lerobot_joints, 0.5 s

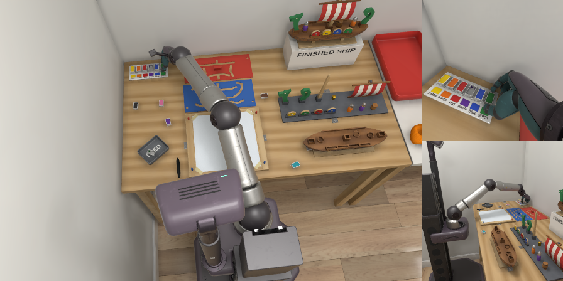R joints -12 58 15 44 -9 37 28, 783 290 26, 0 39 -92, 100 -1 0, 22, tips 16 22 125, 16 73 125, 7 44 65, -10 42 57, -22 41 51. Torso joints 474. Base. Camera -203 138 1283, 42 -2 -91, -11 -99 -3
{"j1.pos": -12.1, "j2.pos": 57.8, "j3.pos": 15.4, "j4.pos": 43.7, "j5.pos": -8.6, "j6.pos": 37.3, "j7.pos": 28.4, "grip.pos": 23, "thumb_x.pos": 15.9, "thumb_y.pos": 21.5, "thumb_z.pos": 124.8, "index_x.pos": 15.7, "index_y.pos": 72.8, "index_z.pos": 125.3, "middle_x.pos": 6.7, "middle_y.pos": 44.3, "middle_z.pos": 64.9, "ring_x.pos": -9.9, "ring_y.pos": 42.4, "ring_z.pos": 56.7, "little_x.pos": -22.1, "little_y.pos": 41.4, "little_z.pos": 51.2, "t1.pos": 473.7, "forward.pos": 0.0, "left.pos": 0.0, "turn_left.pos": 0.0}

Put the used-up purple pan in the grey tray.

{"j1.pos": -11.5, "j2.pos": 57.5, "j3.pos": 20.4, "j4.pos": 44.9, "j5.pos": -3.7, "j6.pos": 32.7, "j7.pos": 29.5, "grip.pos": 24, "thumb_x.pos": 14.9, "thumb_y.pos": 19.6, "thumb_z.pos": 124.8, "index_x.pos": 14.7, "index_y.pos": 72.7, "index_z.pos": 125.3, "middle_x.pos": 6.2, "middle_y.pos": 43.2, "middle_z.pos": 73.9, "ring_x.pos": -9.8, "ring_y.pos": 41.5, "ring_z.pos": 64.3, "little_x.pos": -20.9, "little_y.pos": 38.8, "little_z.pos": 58.6, "t1.pos": 473.8, "forward.pos": 0.0, "left.pos": 0.0, "turn_left.pos": 0.0}
